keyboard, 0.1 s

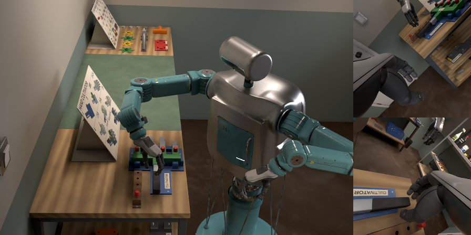R -44 1030 1364, 1 100 -2, 78 -1 -62, 37, tips 15 20 124, 24 73 126, 7 73 126. L 312 995 1187, 0 100 0, 100 0 -4, 37, tips 15 -21 125, 23 -73 126, 6 -72 125. Base. Camera 1137, 2 50 86, 100 -5 0

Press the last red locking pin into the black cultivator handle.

R> a3 f1 s5 e8
